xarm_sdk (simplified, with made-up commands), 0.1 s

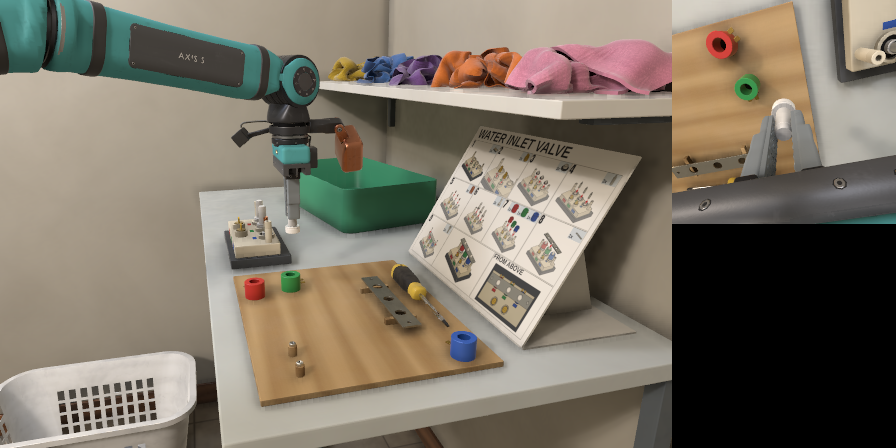R 763 113 136, 0 -1 -100, 32 95 -1, 15. Camera 323 -680 376, 54 80 -28, 83 -56 -1
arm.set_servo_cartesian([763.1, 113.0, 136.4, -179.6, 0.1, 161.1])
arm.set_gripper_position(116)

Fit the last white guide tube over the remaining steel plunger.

arm.set_servo_cartesian([771.8, 185.7, 143.0, -180.0, 0.0, 161.0])
arm.set_gripper_position(0)
